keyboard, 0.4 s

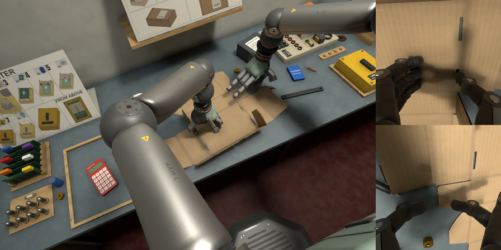R 188 728 608, -19 98 -10, -85 -21 -47, 36, tips 0 -28 129, 23 100 131, 0 26 131, -23 100 132. L -12 743 424, 0 100 0, -92 0 -38, 55, tips 0 37 144, 23 -36 146, 0 -36 146, -23 -36 146. Base. Camera 763, -9 85 51, 99 11 0

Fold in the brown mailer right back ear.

R> a15 f29 s8 i1 l1
